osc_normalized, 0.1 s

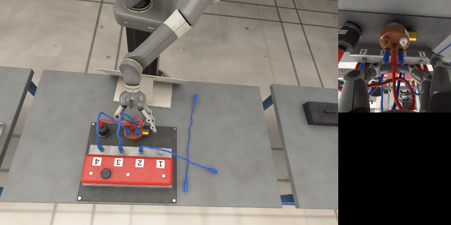R 622 114 147, 58 12 -81, -18 98 2, 11, tips 0 -20 156, 30 94 177, 0 15 160, -30 99 175. Base. Camera 955 244 1055, -43 2 -90, -18 98 11

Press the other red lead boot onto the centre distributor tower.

[0.001, 0.003, -0.019, 0.000, 0.000, 0.000, 1.00, 0.000, 0.000, 0.000, 0.000, 0.000, 0.000, 0.000, 0.000, 0.000, 0.000, 0.000, 0.000, 0.000, 0.000, 0.000]
